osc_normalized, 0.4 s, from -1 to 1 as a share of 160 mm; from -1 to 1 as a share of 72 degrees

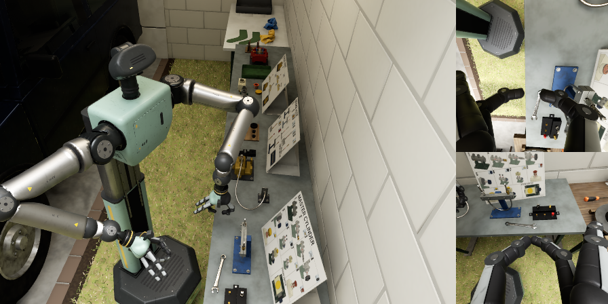R 396 -299 243, 72 38 -58, 46 -89 0, 0, tips 0 -10 144, 23 93 137, 0 5 146, -23 91 138. L 434 26 166, -4 -1 -100, 93 37 -4, 23, tips 0 21 129, 23 -102 129, 0 -19 130, -23 -102 129. Base. Camera 923 -852 1398, -35 67 -65, 88 48 3

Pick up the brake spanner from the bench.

[0.000, -0.002, -0.001, 0.000, 0.000, 0.000, 1.00, 0.000, 0.000, 0.000, 0.000, 0.000, 0.000, 0.000, 0.000, 0.000, 0.000, 0.000, 0.000, -0.003, -0.002, 0.002, -0.003, -0.002, -0.001, 0.64, 0.000, 0.000, 0.000, 0.000, 0.000, 0.000, 0.000, 0.000, 0.000, 0.000, 0.000, 0.000, 0.038, -0.178, -0.076]
